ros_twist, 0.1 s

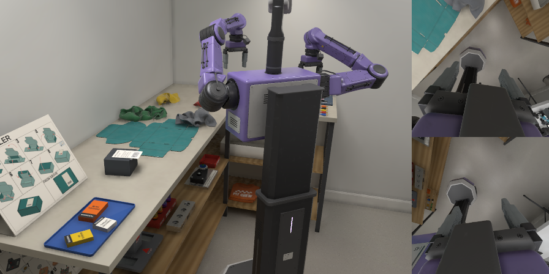R 312 -376 314, 0 0 -100, 0 -100 0, 94. L 515 -64 369, 0 0 -100, 0 -100 0, 94. Base. Camera -1278 837 768, 86 -36 -37, -38 -93 1

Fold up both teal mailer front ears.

right_twist: {linear: {x: 0.000, y: 0.000, z: 0.000}, angular: {x: 0.00, y: 0.00, z: 0.00}}
right_gripper: {position: 0.094}
left_twist: {linear: {x: 0.000, y: 0.000, z: 0.000}, angular: {x: 0.00, y: 0.00, z: 0.00}}
left_gripper: {position: 0.094}
cmd_vel: {linear: {x: 0.266, y: 0.000}, angular: {z: -0.02}}
